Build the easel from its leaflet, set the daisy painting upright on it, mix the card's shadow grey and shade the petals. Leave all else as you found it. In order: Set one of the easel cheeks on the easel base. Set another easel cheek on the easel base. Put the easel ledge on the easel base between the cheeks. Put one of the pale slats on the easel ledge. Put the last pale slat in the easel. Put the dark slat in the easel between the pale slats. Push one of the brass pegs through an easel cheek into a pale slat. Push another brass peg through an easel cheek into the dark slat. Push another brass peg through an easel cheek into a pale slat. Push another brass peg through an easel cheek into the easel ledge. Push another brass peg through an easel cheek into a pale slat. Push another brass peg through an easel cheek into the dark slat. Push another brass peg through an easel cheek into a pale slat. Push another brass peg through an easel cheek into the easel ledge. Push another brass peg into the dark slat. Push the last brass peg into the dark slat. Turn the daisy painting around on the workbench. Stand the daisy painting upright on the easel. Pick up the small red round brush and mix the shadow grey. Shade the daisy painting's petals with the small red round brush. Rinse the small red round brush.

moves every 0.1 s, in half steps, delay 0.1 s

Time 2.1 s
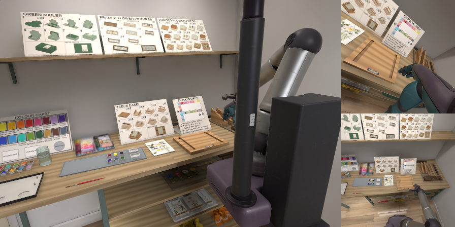C516 R585590515500600500474500597096t515488623i521606624m504606625r487607622l472604602e611492416

hold
R501500499 E490501
E465504
E431509
E402513
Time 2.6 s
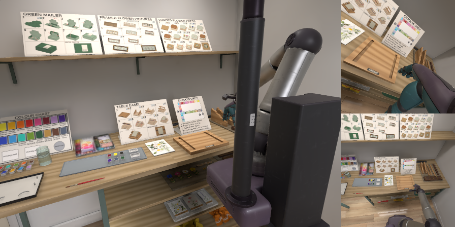C516 R585590515500600500474500597096t515488623i521606624m504606625r487607622l472604602e611492416

E387515
E392514
E416510
hold
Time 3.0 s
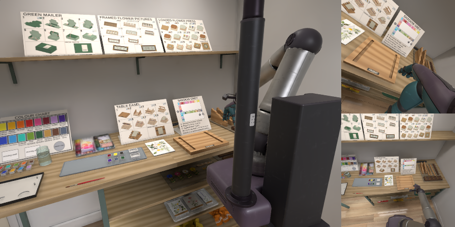C516 R585590515500600500474500597096t515488623i521606624m504606625r487607622l472604602e611492416

hold
hold
hold
hold
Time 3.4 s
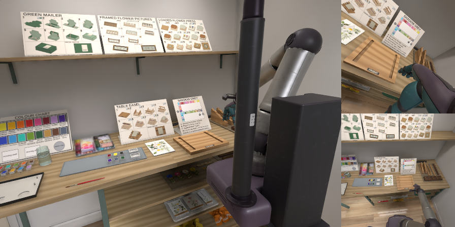C516 R585590515500600500474500597096t515488623i521606624m504606625r487607622l472604602e611492416

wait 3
Ri501500500r500495501
Rm501500500r500472499l501485506
Ri502500500m502500500r501440477l505454502
Rm502500500r502441452l507436478
Rr505465447l506452454
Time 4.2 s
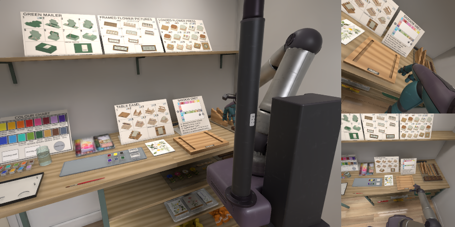C516 R585590515500600500474500597096t515488623i522605624m505606625r485575620l473586609e611492416

Rr502491467
Rl501499477
Rr500500497l500501493
R503498508500506502500t500509501i501488501m500491500l500501496
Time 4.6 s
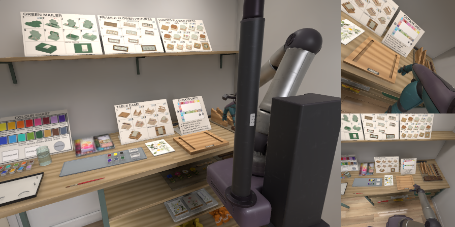C516 R585590515500600500474500597096t515488623i523606624m506606625r490540568l479538563e611492416

R515498531500520504500t500512501i501485501m500488500
R525498556499536506500t500513501i500487500m500488500r500500499
R532498571499544506500t500512500i500489500m500488500
R534498575501548506500t500513500i500488500m500488500
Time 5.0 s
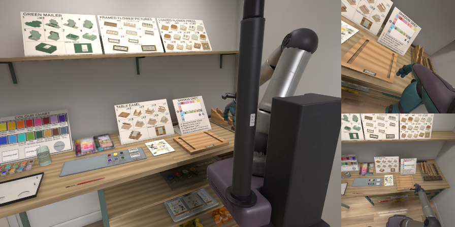C516 R587590519498600499484500599079t515499624i524591625m506595625r490540567l478539559e609491419

R536496575501548506500t500513500i500487500m500488500
R536496575503548506500t500512500i500488500m500488500
R536496573503548506500t500511500i500495500m500488500
R536498573503548506500i500495500m500495500
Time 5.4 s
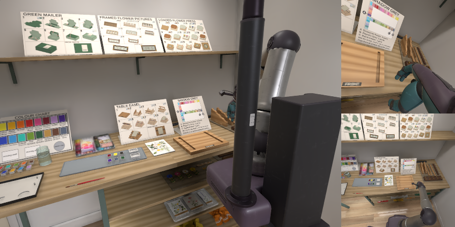C516 R593590533493600501512500599050t515514624i524577625m506581625r490540566l478539559e602491430

R536498573503548506500t500502500i500498500m500495500
R536498573503548506500t500499500i500499500m500499500
R536498573505548506500t500505499i500497499m500495499r500500499
R536498571505548506500t500502500i500499500m500499500r500501500e479526562
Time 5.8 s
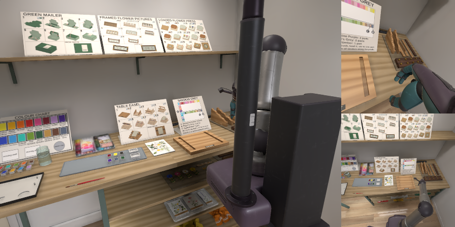C516 R599590546490599504540500592038t515520624i524573625m506573625r490540566l478539559e597493441

R536498571506548504500t500507499i500496500m500497499r500500499l501500499e480530565
R534498571506548504500t500499500i500501500m500501500r500500501l501500500
R534500573506548504500i500501500
R532502573506548504500l500500501
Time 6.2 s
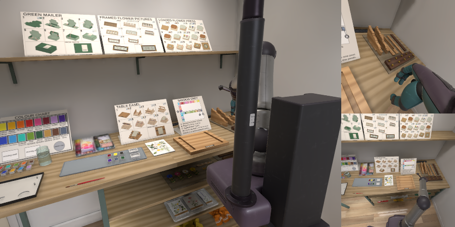C516 R605590559488599510564500577031t515524624i524570625m506571625r490540565l479539559e594498452

R532508571508548505500
R532516571508548505500
R534526571508548503500
R534536573508548503500
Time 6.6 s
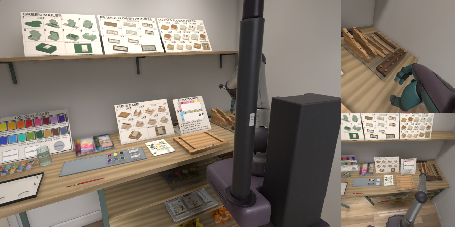C516 R610591572489598517583500555035t515522624i524572625m506572625r490540566l479539560e590506464

R532544573508548503500
R529542565508542503500
R519528540506528501500
hold
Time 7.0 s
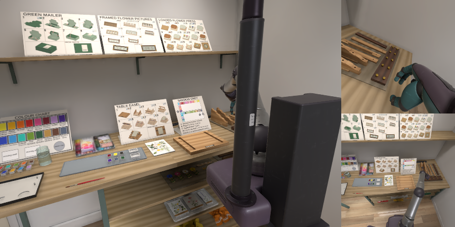C516 R616598585492597523595500530035t515522624i524572625m506572625r490540566l479539560e587520478

hold
R500496498
hold
hold
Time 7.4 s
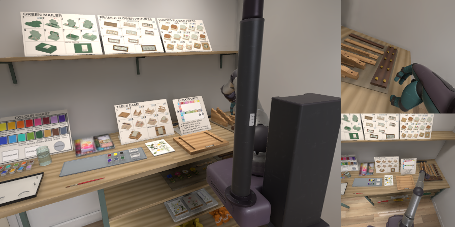C516 R617600587494597525597500524035t515522624i524572625m506572625r490540566l479539560e586524480

B501499500
B507495503
B517489506
B528482510
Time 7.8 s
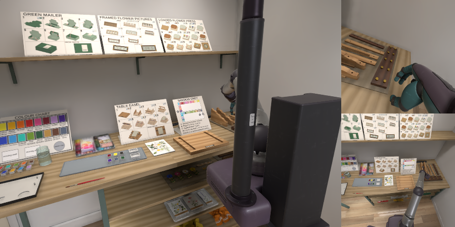C516 R617599588494597525597499524035t515522624i524572625m506572625r490540566l479539560e586524481

B538476513
B545471516
B551468518
B555466519
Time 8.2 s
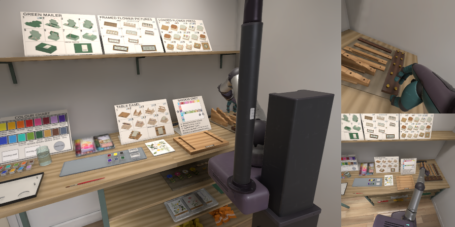C516 R615600606493597525596499528035t515522624i524572625m506572625r490540566l479539560e588524498

B557465520
B557465520
B554466519
B550468518
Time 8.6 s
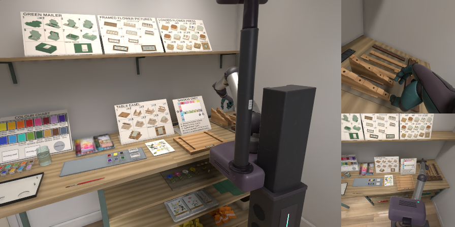C516 R611600635492597525594500534035t515522624i524572625m506572625r490540566l479539560e590524525

B544472516
R499496496500500500500 B537477513
B527483510
B517489506
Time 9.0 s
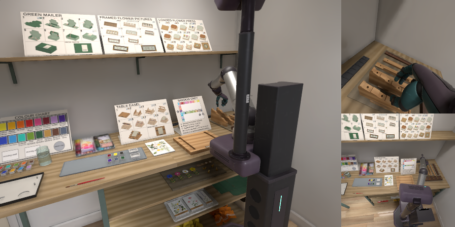C516 R606600657491597524593500538035t515522624i524572625m506572625r490540566l479539560e590524546

R499496494
hold
hold
hold
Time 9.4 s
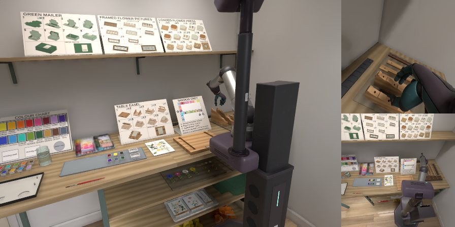C516 R605600662490597524592500539035t515522624i524572625m506572625r490540566l479539560e591523551

hold
hold
hold
hold
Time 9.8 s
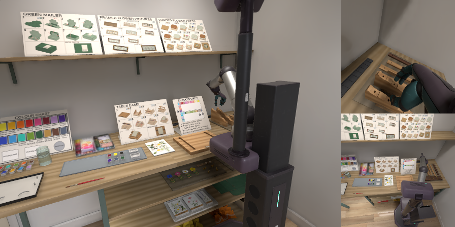C516 R605600662490597524592500539035t515522624i524572625m506572625r490540566l479539560e590524551

R488514497500498500500
R478534497
R479554495
R489560495500498500500
R499544498
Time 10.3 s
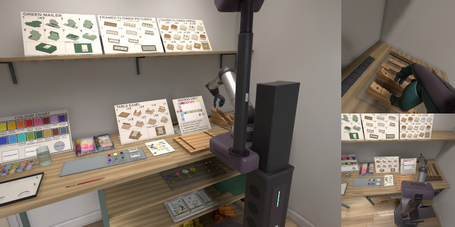C516 R602605662490597524592500540035t515522624i524572625m506572625r490540566l479539560e589526552

hold
R500504498
hold
hold
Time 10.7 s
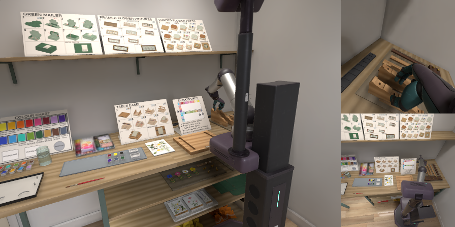C516 R602610662490597524592500540035t515522624i524572625m506572625r490540566l479539560e588528554

hold
hold
hold
R501496496
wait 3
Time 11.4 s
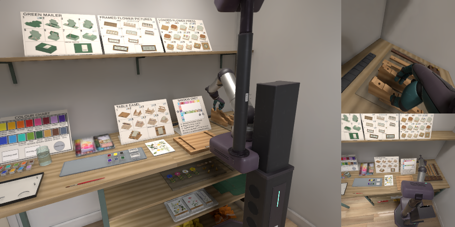C516 R602610662490597524592500540035t515522624i524572625m506572625r490540566l479539560e588527553

hold
R503520486
R506540477
R504554474500502500500
R502552482
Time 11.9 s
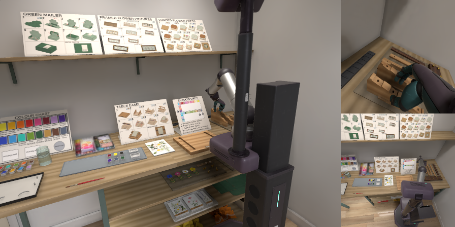C516 R602614659490597523592500540035t515522624i524572625m506572625r490540566l479539560e588527553

R500550490
R501546496
R502530499
R502516499
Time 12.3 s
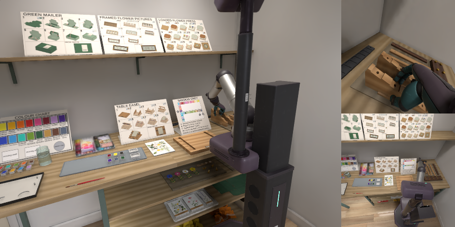C516 R602623658490597524592500540035t515522624i524572625m506572625r490540566l479539560e586529554

hold
Rt500504500i500496500m500496500
hold
Ri500496500m500496500
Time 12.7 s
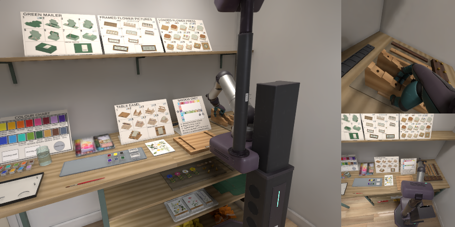C516 R603624658490597524592500539032t515523624i524570625m506570625r490540566l479539560e586531555

Rt500503500i500496500m500496500
Rt500503500i500496500m500496500
Ri500496500m500496500
Rt500503500i500495500m500496500
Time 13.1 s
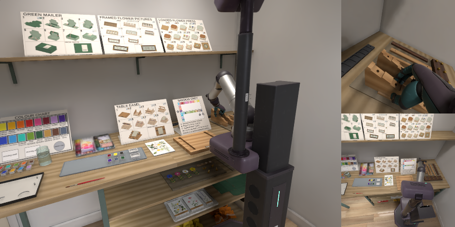C516 R603624658490597524592500539023t515527624i524565625m506565625r490540566l479539560e586531555

Rt500503500i500496500m500496500
Rt500503500i500495500m500496500
Rt500503500i500495500m500496500
Rt500499500i500499500m501500500
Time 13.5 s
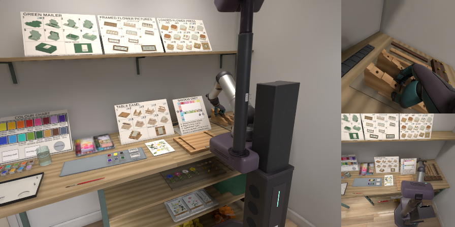C516 R603624658490597524592500539017t515530624i524561625m506561625r490540566l479539560e586531555

Rt500504499i499499499m500499499r500500499l500500499
Rt501509497i499497498m500498498r500500497l500500497
Rt501512497i499495498m500496498
R500494498r500500497l501500497
R501476496m500495499r500500497l501501498
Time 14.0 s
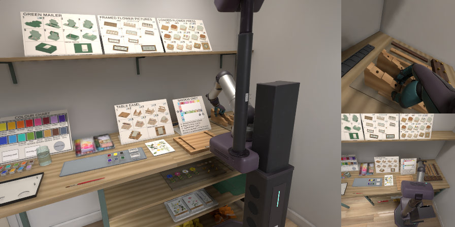C516 R603624658490597524592500539014t515531624i524560625m506561625r490540564l479539557e586531555

R500456498t500509498r500500497l501501498
R500440498m499495498r500500497l500500498e514472485
R501440496r500500497l500500498
R501456496
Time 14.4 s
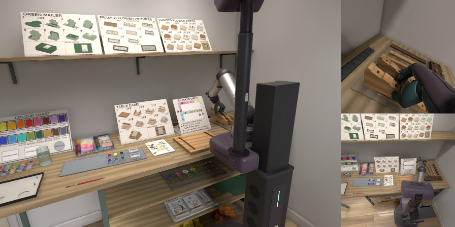C516 R602618658490597524592500539014t515531624i524560625m506560625r490540560l479540554e586528554

R500476498t501510497r500501497l500501498
hold
hold
Rr499501499l500501499
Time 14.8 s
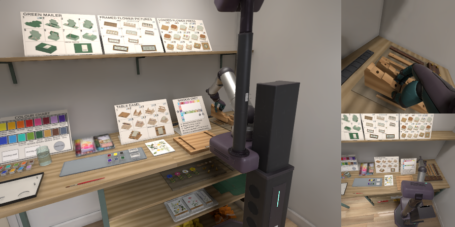C516 R603614658490597524592500540014t515531624i524560625m506560625r491541558l479541552e588525552

R498496489
R491492453
R481486411r500501499l500500499
R475482376
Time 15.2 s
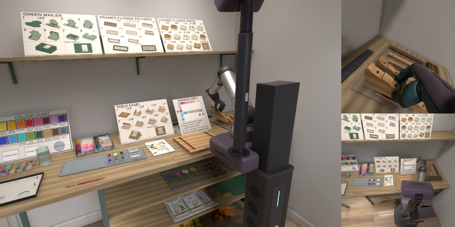C516 R602613654490597524592500540014t515531624i524560625m506560625r490541557l478542552e587524551

R473480366501500502500
R473482364
R473484364e480430413
R472484363e484436412
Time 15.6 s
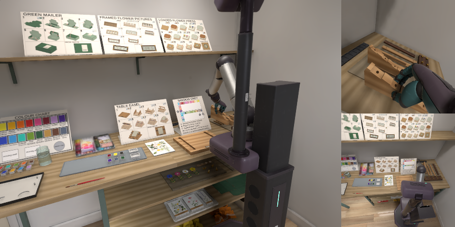C516 R597610632489596525592500540014t515531624i524560625m506560625r490542556l478542551e582509537

R472484363
R471484365
R469484367
R464488368
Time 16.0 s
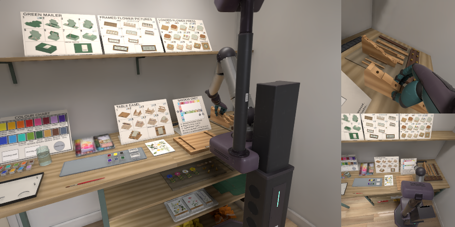C516 R592608609489596525592500540014t515531624i524560625m506560625r490542556l478542551e579498521

R460490369
R456494370500498502500
R451496371
R446498374
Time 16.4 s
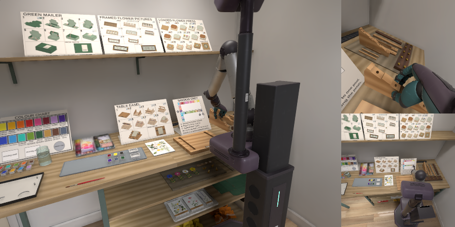C516 R584606586489596525592500540014t515531624i524560625m506560625r490542556l478542551e579491506

R440500376
R427500385
R414500397500500502500
R399498416
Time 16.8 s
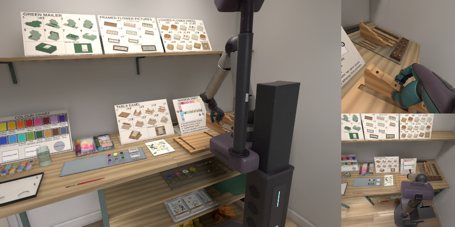C516 R573606566488596525591501541014t515531624i524560625m506560625r490542556l478542551e582487494

R385498431500498502500
R375498449
R367500462
R364500477e439520532
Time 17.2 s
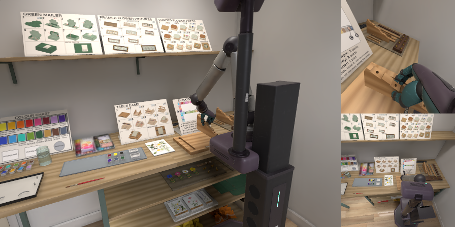C516 R554606554487596526591501541014t515531624i524560625m506560625r490542556l478542551e579488492

R363500487500500502500
R368506494
R379516497
R414540498500498502500
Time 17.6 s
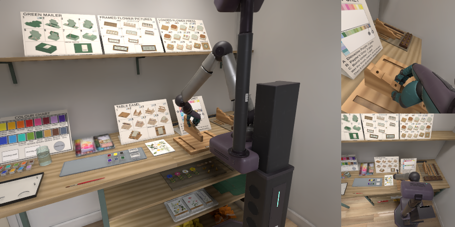C516 R530607552487596526591501541014t515531624i524560625m506560625r490542556l478542551e567492497

R455558499
R486550499
hold
R502506499
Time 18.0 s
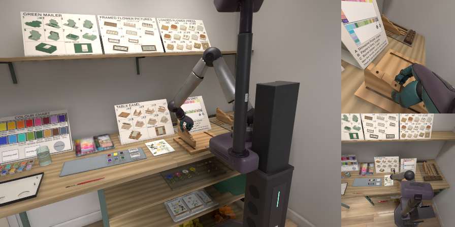C516 R521616552487596525591502541014t515531624i524560625m506560625r490542556l478542551e555498502

hold
hold
hold
hold
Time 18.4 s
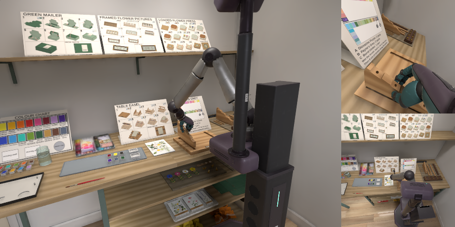C516 R521616552486596525591502542014t515531624i524560625m506560625r490542556l478542551e555498502

hold
R504496501
hold
hold
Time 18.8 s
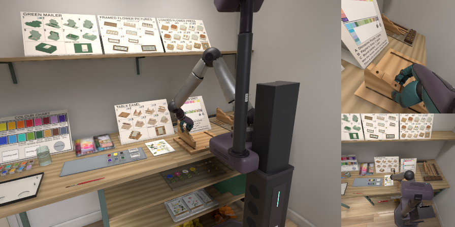C516 R521616552486596525591502542014t515531624i524560625m506560625r490542556l478542551e555498502

hold
R503506497
R503512497502502500500
R503516497
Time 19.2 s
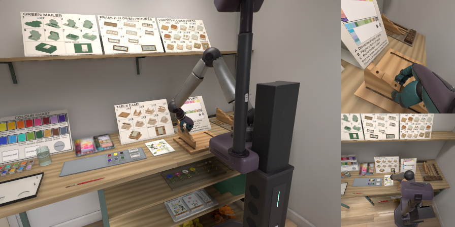C516 R521617552486596525591502542014t515531624i524560625m506560625r490542556l478542551e555498502

R502514499
R502514499500500500500
R504514499
R505510497
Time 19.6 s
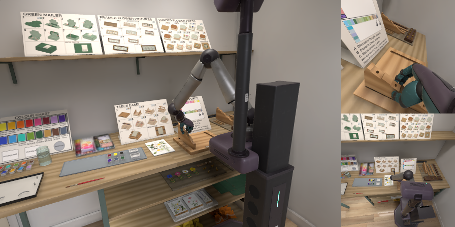C516 R521620552486596526591502541014t515531624i524560625m506560625r490542556l478542551e553500503

R505504495
R503502497498500500500
R502506499496500499500
R500510502494500499500
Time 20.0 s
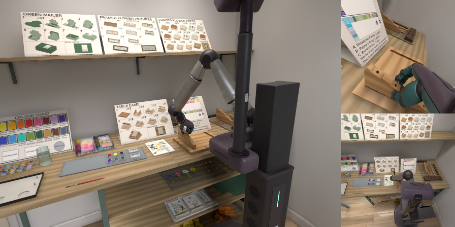C516 R522621552487596525591502541014t515531624i524560625m506560625r490542556l478542551e552501503

R501512504
R500510502496500499500
R501508502
hold
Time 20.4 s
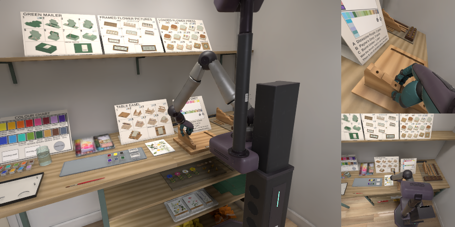C516 R521623552488597523591502541014t515531624i524560625m506560625r490542556l478542551e550502505

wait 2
R502502499t501505498i499497499m500498499
Rt500501500i500500501m500500501
Rt500498500i500502500m500502500
Rt500496500i500504500m500504500
Rt500491500i500511499m500511499r500499502l500499501
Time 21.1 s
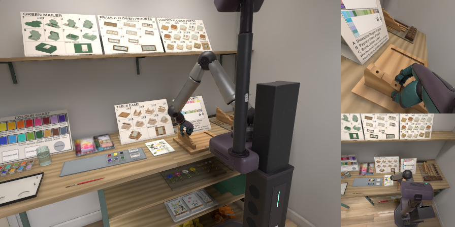C516 R521624552488597522591502541016t515530624i524561626m506561625r490542556l478542551e550502505

Rm500510500r500497503l501497503
Rt500495500i500507500r500499506l501498505
Rr500499504
Rr500500503
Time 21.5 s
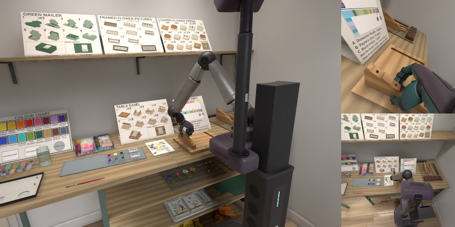C516 R521624552488597522591502541033t515522624i524570625m506571625r490540558l478540553e550502505

Rr500500502l500501503
Rr500500502
Rr500500502
Rr500500502l500500501
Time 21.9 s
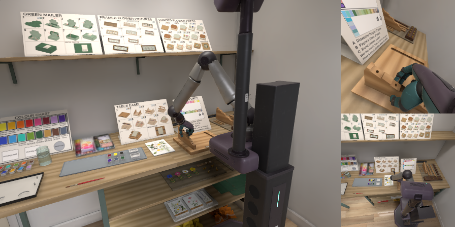C516 R521624552488597522591502541035t515522624i524572625m506572625r490540564l478540558e550502505

Rr500500502
R502478500r500500502l500499501
R501442502
R508414518500500500500i500501500e554464489
R518404545497500497500l501500501
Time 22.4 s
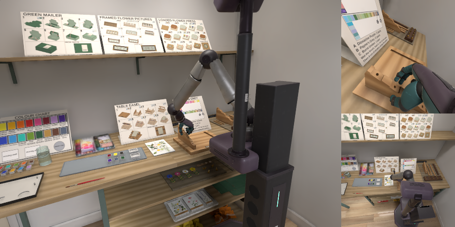C516 R521619553488597523591502541035t515522624i524572625m506572625r490540566l478539559e552501504

R529416577495500497500
R535432601491500496500
R540452615491500496500
R544468624491502494500
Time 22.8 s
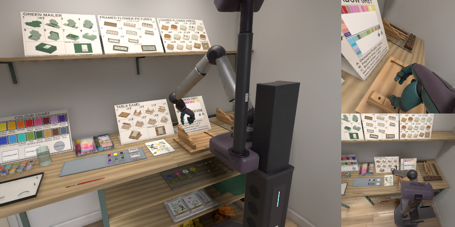C516 R526605566490598519591502541036t515522624i524572625m506572625r490540566l479539560e561496505

R543484628491500494500
R543492628491500494500
R538496606493500496500
R526498564
